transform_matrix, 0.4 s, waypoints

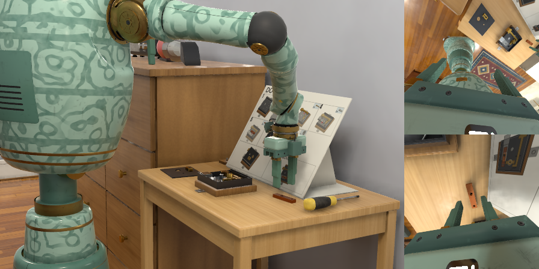R 302 -515 851, 1 0 -100, 92 -39 0, 42. L 330 -19 1143, -12 -16 -98, -16 -97 18, 110. Base. Camera -1076 -1072 1237, 85 50 -18, 51 -86 1
right matrix: 0.390 0.921 0.005 0.302 0.921 -0.390 0.000 -0.515 0.002 0.005 -1.000 0.851; gripper: 0.042
left matrix: 0.980 -0.161 -0.119 0.330 -0.179 -0.971 -0.161 -0.019 -0.090 0.179 -0.980 1.143; gripper: 0.110
base: 0.000 0.000 0.000

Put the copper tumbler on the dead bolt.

right matrix: 0.395 0.919 0.004 0.302 0.919 -0.395 0.001 -0.516 0.003 0.003 -1.000 0.813; gripper: 0.026
left matrix: 0.980 -0.160 -0.119 0.331 -0.178 -0.971 -0.160 -0.019 -0.090 0.179 -0.980 1.143
